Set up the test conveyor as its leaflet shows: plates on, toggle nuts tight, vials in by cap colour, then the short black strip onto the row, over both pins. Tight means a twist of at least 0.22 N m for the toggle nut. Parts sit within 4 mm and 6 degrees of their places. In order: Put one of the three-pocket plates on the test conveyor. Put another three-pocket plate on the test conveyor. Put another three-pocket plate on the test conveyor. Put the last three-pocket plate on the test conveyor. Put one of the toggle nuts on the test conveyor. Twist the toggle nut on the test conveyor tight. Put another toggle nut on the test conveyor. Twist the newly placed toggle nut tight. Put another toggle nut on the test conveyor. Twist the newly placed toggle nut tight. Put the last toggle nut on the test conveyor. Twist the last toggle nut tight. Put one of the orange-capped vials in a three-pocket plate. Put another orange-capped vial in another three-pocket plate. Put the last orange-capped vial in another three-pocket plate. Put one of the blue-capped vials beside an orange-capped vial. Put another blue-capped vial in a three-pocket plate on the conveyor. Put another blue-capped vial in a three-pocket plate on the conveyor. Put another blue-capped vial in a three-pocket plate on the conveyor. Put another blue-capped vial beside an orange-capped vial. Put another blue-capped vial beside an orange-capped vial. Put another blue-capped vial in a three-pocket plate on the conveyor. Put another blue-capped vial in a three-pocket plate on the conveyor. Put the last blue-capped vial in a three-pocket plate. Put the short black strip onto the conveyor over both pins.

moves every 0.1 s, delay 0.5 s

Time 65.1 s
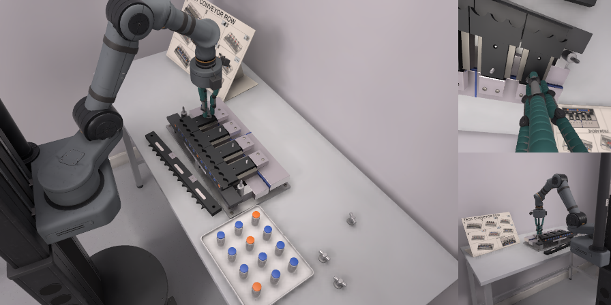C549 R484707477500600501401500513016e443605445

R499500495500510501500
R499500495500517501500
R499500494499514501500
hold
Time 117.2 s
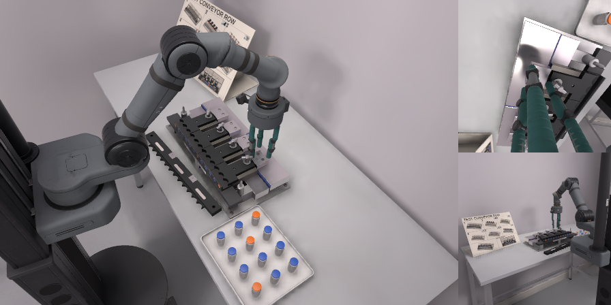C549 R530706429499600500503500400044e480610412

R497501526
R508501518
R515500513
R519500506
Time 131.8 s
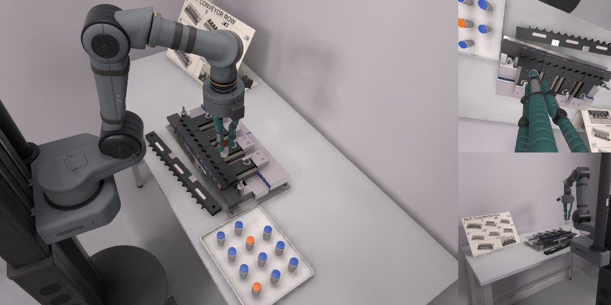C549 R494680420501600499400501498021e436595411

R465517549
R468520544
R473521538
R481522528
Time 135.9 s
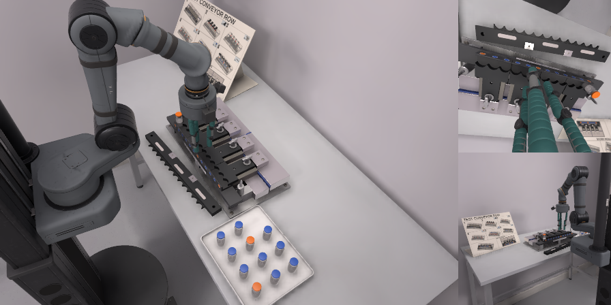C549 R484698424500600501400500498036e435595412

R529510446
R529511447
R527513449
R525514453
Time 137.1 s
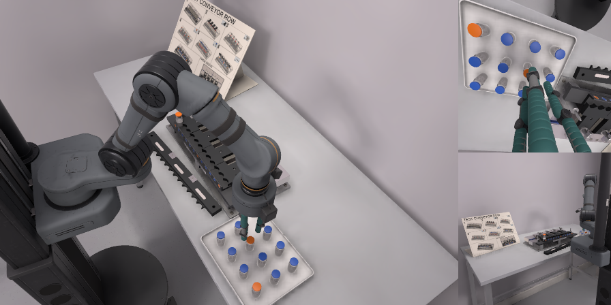C549 R516712362499600500400499497036e473605379

hold
R499507500
R499514501
R499514501
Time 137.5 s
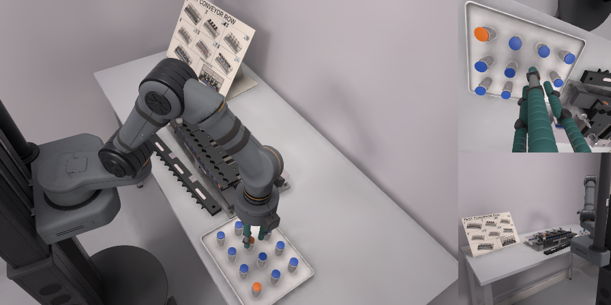C549 R517713361500600500400500497036e473605379

R500509500
R500504500
hold
hold
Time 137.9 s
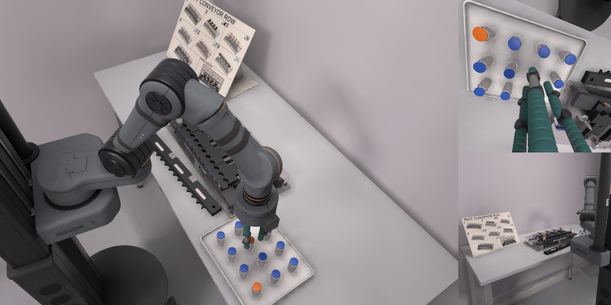C549 R517716361500600500400500497036e475606378

R500500500500500500481
hold
hold
hold
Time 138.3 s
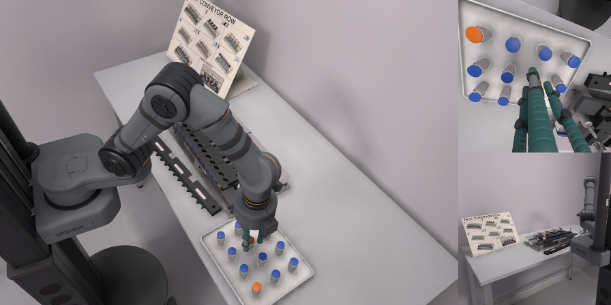C549 R517719361500600500400500497036e476607378

hold
hold
hold
hold
R499483502
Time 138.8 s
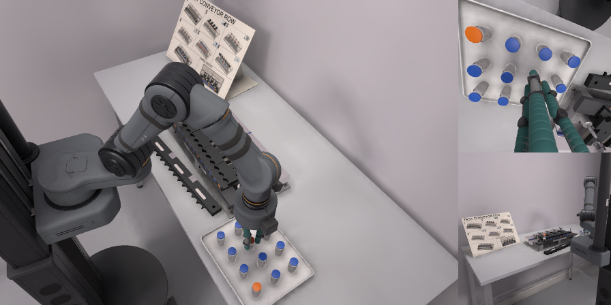C549 R517719361500600500400500497021e476607378

R497465507
R490454519
R484455533
R479462545
R475471552
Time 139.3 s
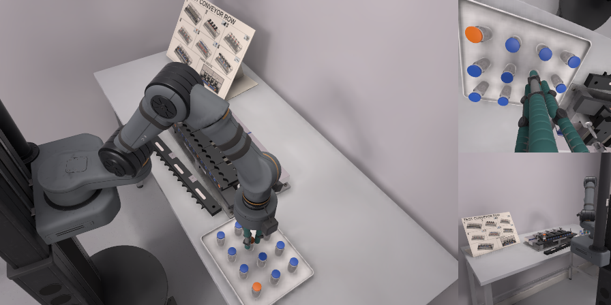C549 R517717361500600500400500497021e474606379

R472479555
R471485558
R471491558
R472495559
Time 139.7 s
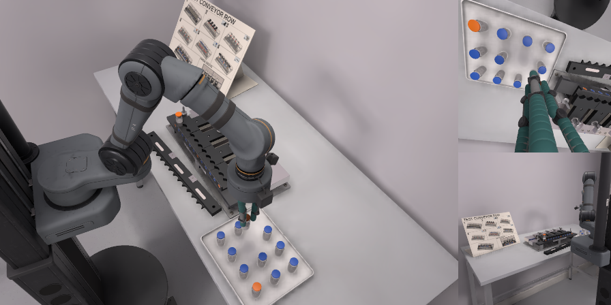C549 R511698374501600499400501497021e460598389

R472500559501500501500
R472503558
R473506553
R476508547
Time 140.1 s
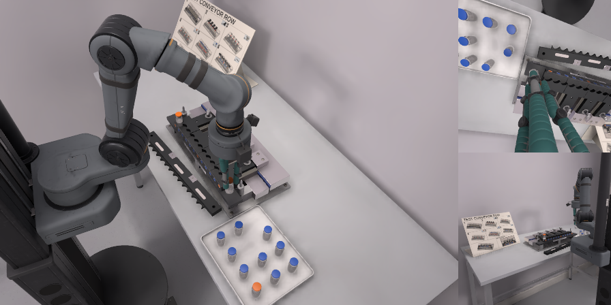C549 R499691398501600499400501497021e445595402

R482512537
R487514525
R494509513
R498503504
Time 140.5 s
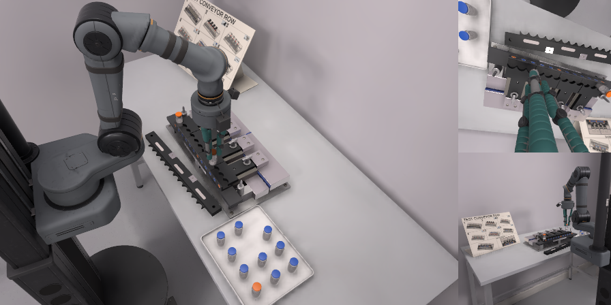C549 R487692422500600499400500497021e435595412

hold
hold
hold
hold
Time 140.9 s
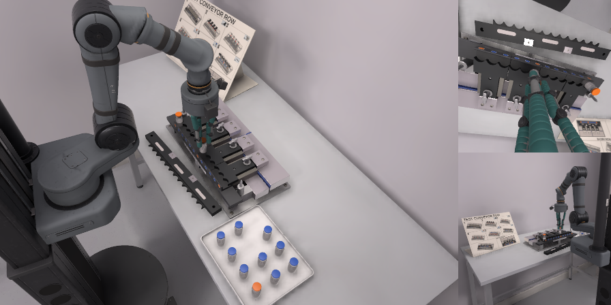C549 R481697434500600499400500497021e433595417

R499503500
R499507500
R499510500
R500510500
R500510500
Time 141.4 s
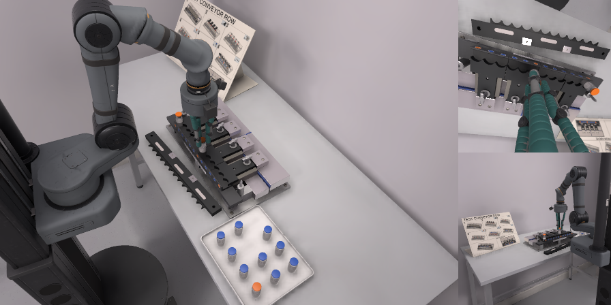C549 R481697434500600500400500497021e433595417

R500509500
R500506500
hold
hold
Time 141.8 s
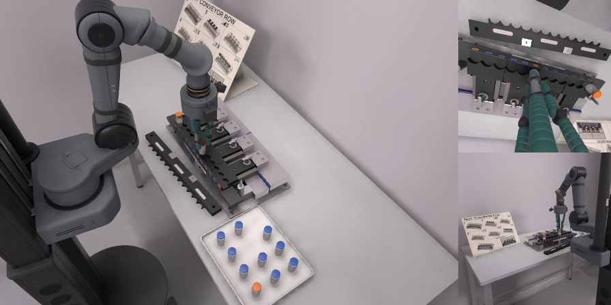C549 R481701434500600500400500497021e435595418

R500502500500500500510
R500502500500500500509
hold
R500499500
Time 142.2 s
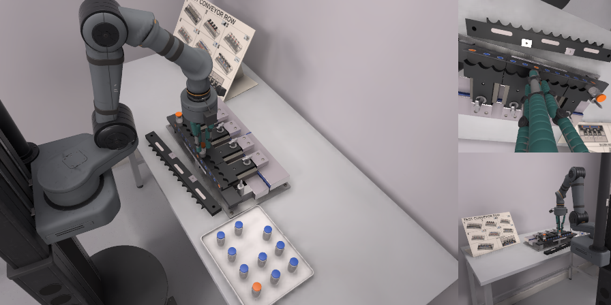C549 R481703434500600500400500497021e436595418

hold
hold
hold
R503488492
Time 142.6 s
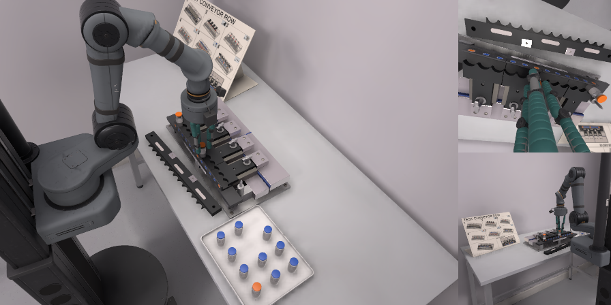C549 R481704434500600500400500497030e436595419

R507478482500500500506
R514481465
R519491450
R522498442
R522501440
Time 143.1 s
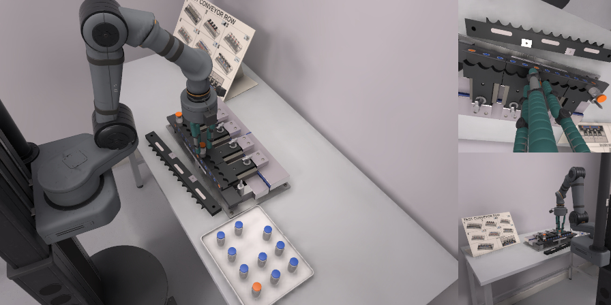C549 R481703433500600500400500497030e435595417

R522502441
R522503441
R521505442
R521506441
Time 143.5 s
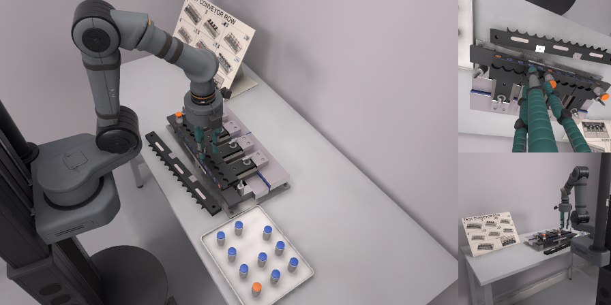C549 R487696417500600500400500497036e437595409

R522507441
R522508442
R522509442
R521510443
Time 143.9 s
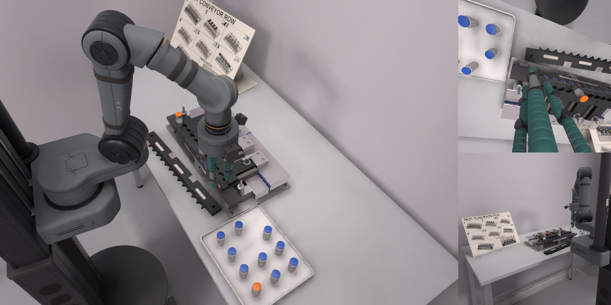C549 R497697392500600501400500497036e448595398

R521512443
R521513444
R520515449
R517516455
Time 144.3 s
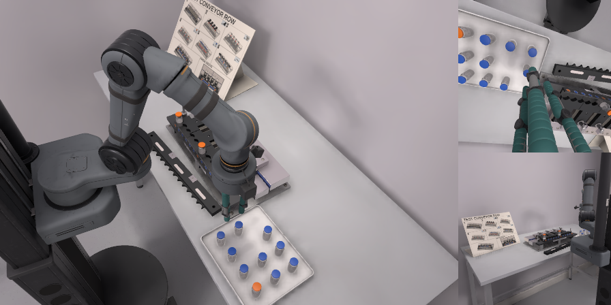C549 R506701367499600501400499497036e461599383

R513518467
R509517478
R505511490
hold
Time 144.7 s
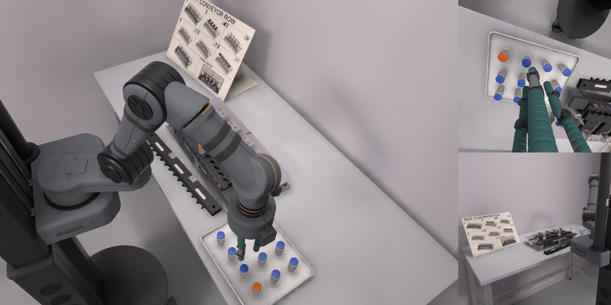C549 R515706342499600501400499497036e472606366

hold
hold
R500507501
R499515501
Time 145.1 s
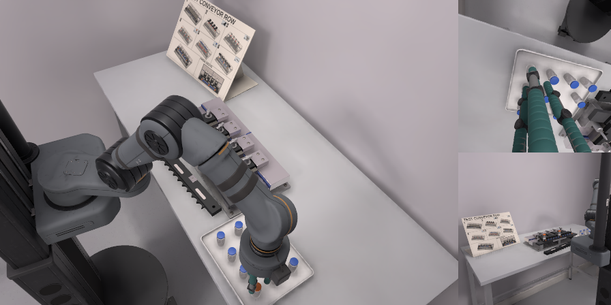C549 R520713329499600501400499497036e477611357

R499515501
R500509501
hold
R500501500
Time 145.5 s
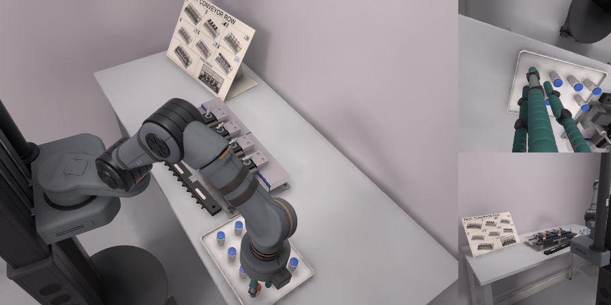C549 R520713329500600500400500497036e477611357

hold
R500500500500500500481
hold
hold
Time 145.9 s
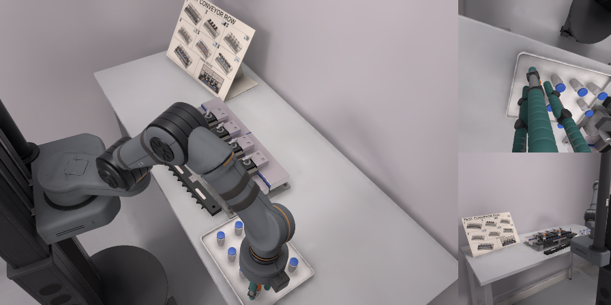C549 R520719330500600500400500497036e479613357

hold
hold
hold
hold
hold
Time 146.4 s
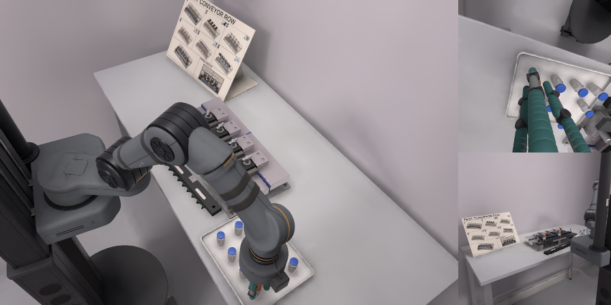C549 R520719330500600500400500497027e479613357

R499483502
R498466506
R494456519
R491456533
R488462546
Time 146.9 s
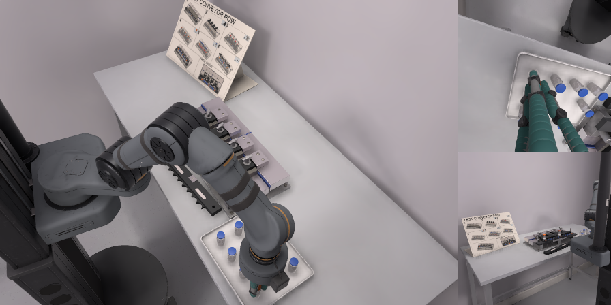C549 R520719330500600500400500497021e479613357

R486471555
R484480558
R483486560
R483491561
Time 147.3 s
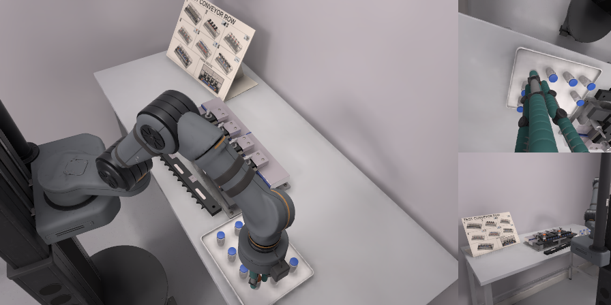C549 R518705335501600500400501497021e471605365

R483495562
R483499562
R483502560
R484506556
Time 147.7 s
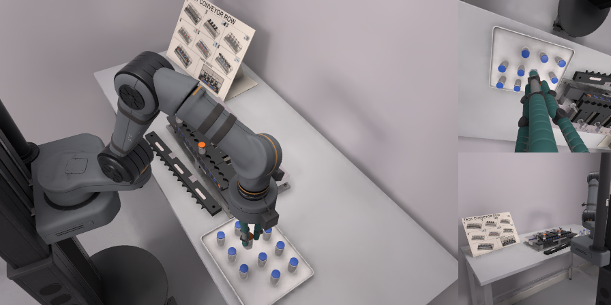C549 R512693358501600499400501497021e460598382

R486509549
R490512537
R493513526
R496509514
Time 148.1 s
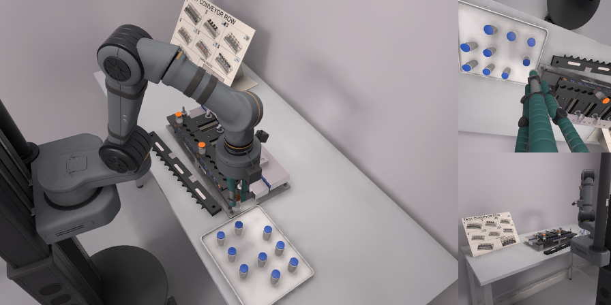C549 R505692384501600499400501497021e450596397

hold
hold
hold
hold
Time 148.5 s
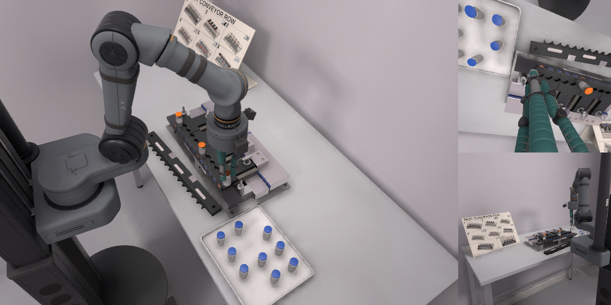C549 R500696403500600499400500497021e448596405

hold
R499503500
R499507501
R500510501
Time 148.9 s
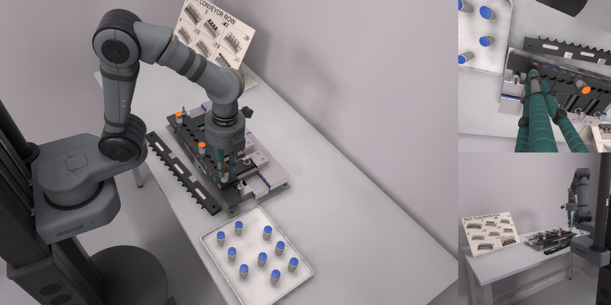C549 R499697405500600500400500497021e447596405

R500510500
R500510500
R500509500
hold
R499502500
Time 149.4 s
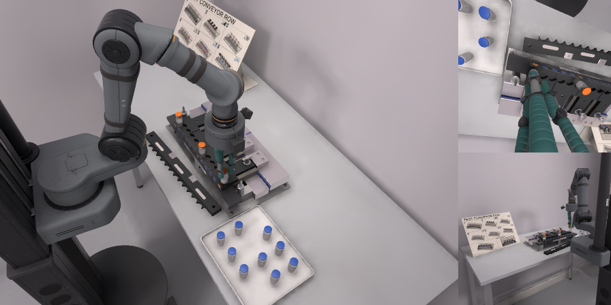C549 R499699405500600500400500497021e449596405

hold
hold
R500502500500500501510
R500502500500500501509
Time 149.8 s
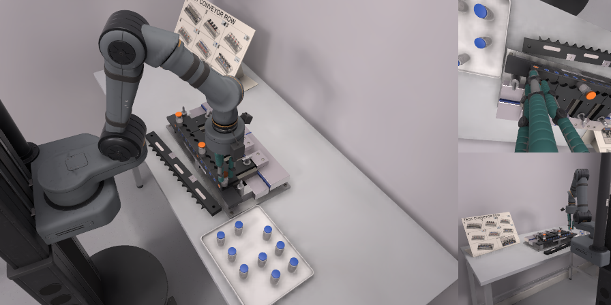C549 R499703405500600500400500497021e450596405

hold
hold
hold
hold
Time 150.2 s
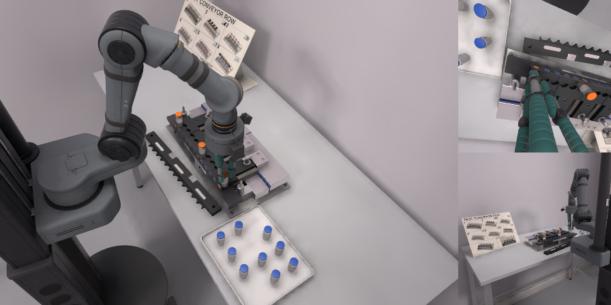C549 R499703405500600500400500497021e451596405

R501487495500497499500
R504477488500493499506
R508483476500484500500
R511496466500475501500
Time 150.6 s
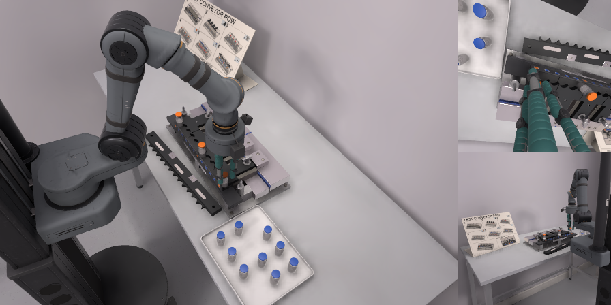C549 R499704405500600500400500497030e451597405

R513505463500470501500
R511509466500470500500
R509512470500470500500
R508514471500470500500
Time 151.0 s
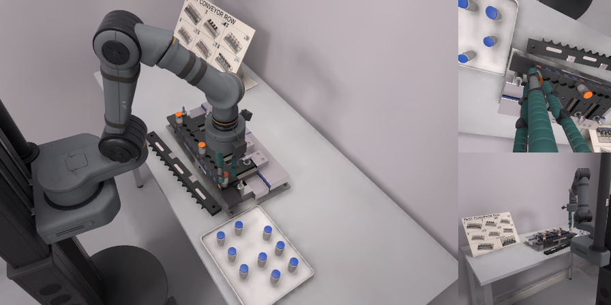C549 R500697400501600500401501485036e449596402

R510518471500470499500
R509522473500472499500
R506524480500478499500
R504523488500484499500
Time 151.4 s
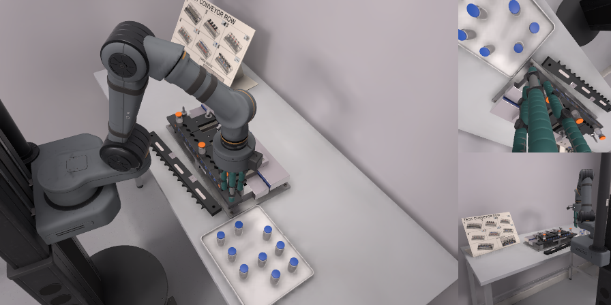C549 R505701385499600500417500444036e456597393

R502514495499492500500
R500504499499497500500
R500499500
hold
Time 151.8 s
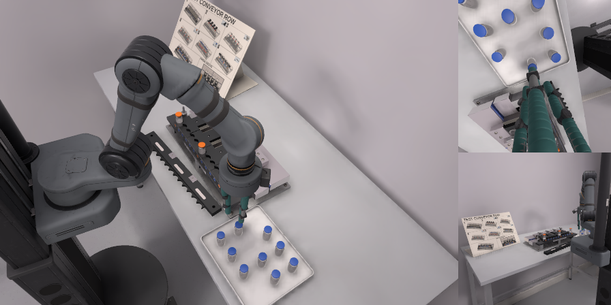C549 R508710374500600500446500416036e464599385

hold
hold
R500508500
R501516500
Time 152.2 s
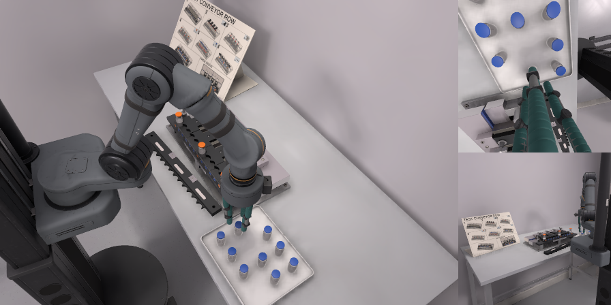C549 R509713373500600500453500412036e467600383

R502515500
R501509500
hold
R499501500
hold
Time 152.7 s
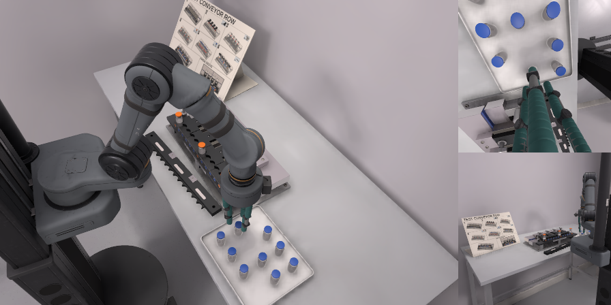C549 R509715373500600500452500412036e469602383

R500500500500500500481
hold
hold
hold
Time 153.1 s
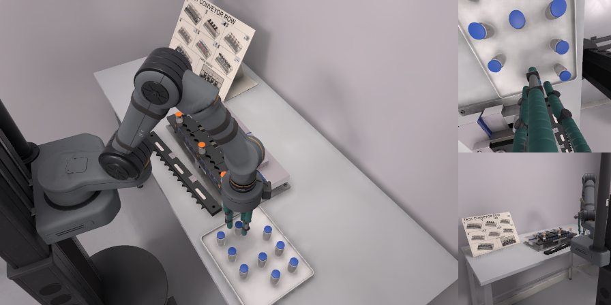C549 R509719373500600500452500412036e471602383

hold
hold
hold
hold
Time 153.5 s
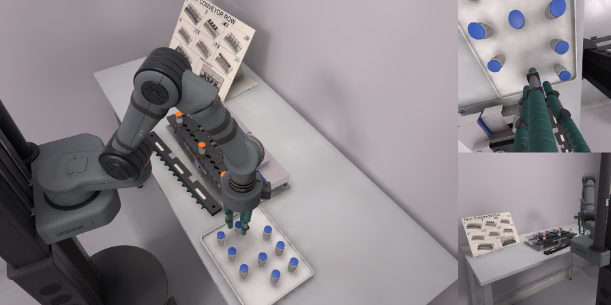C549 R509719373500600500452500412025e470602383

R500483502
R498464505
R493451513
R488448522e461487512
R483453534
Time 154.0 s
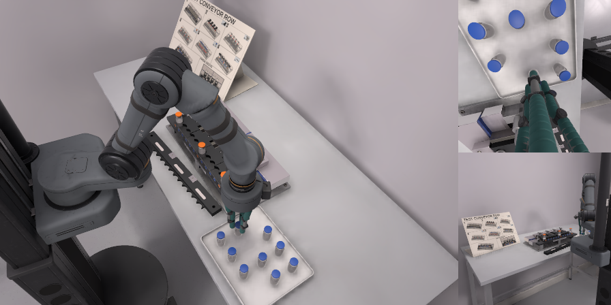C549 R509719373500600500452500412021e470602383

R478461543
R474470551
R472478555
R471486556
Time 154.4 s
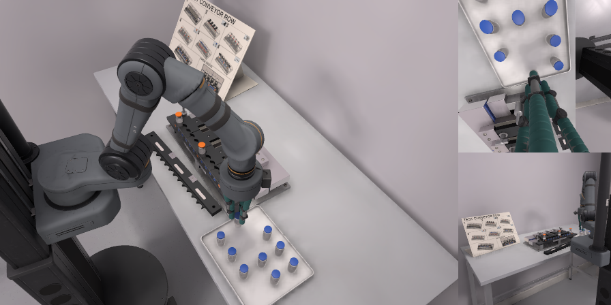C549 R507703377501600500452500412021e456597387

R470491557
R470496558501500501500
R470499558
R470503557
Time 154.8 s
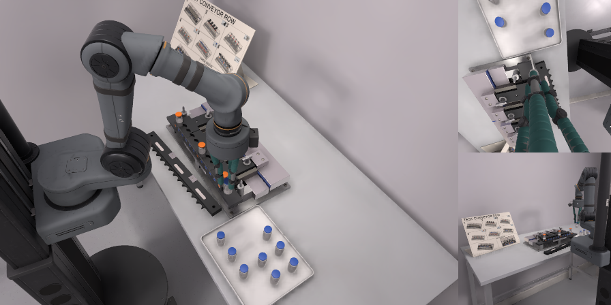C549 R498688395501600499452500412021e440595396

R471506557
R471510556
R471513555
R473516551
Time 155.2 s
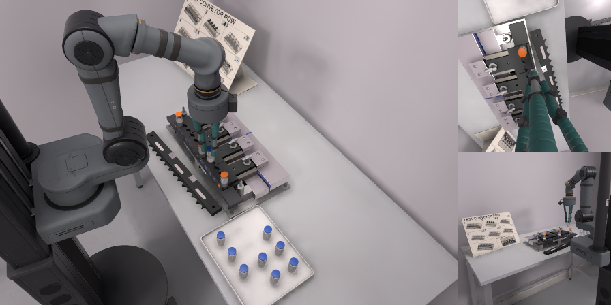C549 R485685419500600499452500412021e431595404

R478517544
R484518533
R489518522
R495512510
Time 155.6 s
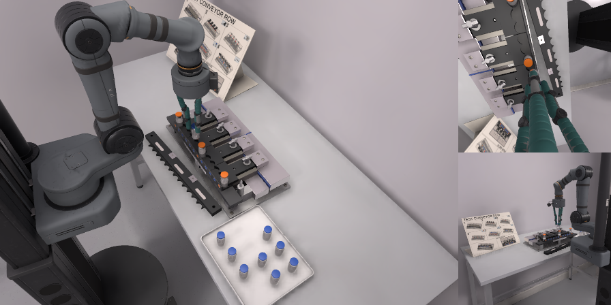C549 R473688444500600499452499412021e428595415

hold
hold
hold
hold
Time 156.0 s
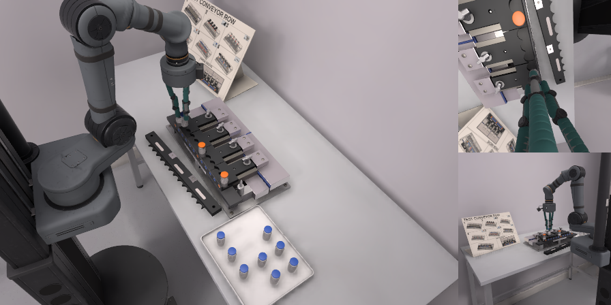C549 R464695461500600499452499412021e428595425

hold
R500503501
R500507502
R499510502
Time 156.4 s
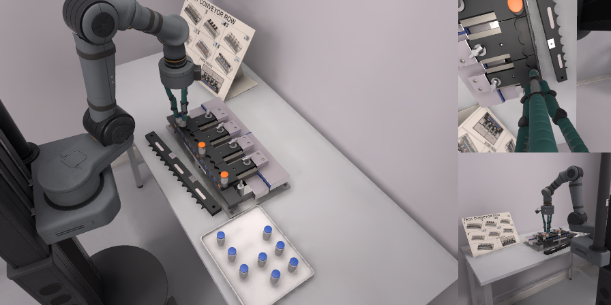C549 R464697462500600500452500412021e428595425

R500510501
R500510500
R500509499
R500505500
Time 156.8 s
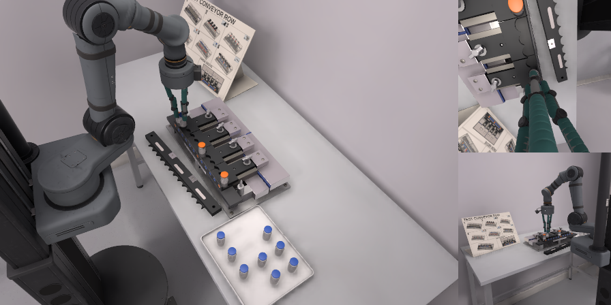C549 R464698462500600500452500412021e429595426

hold
hold
R500502500500500500510
R500502500500500500509
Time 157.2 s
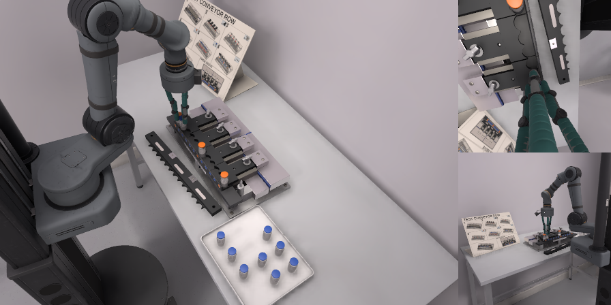C549 R464703463500600500452500412021e431596428

hold
hold
hold
hold
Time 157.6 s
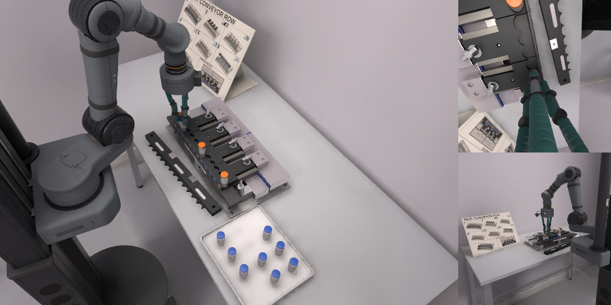C549 R464703463500600500452500412021e431596428

R503486492
R507475481500500500506
R513477462
R519488446
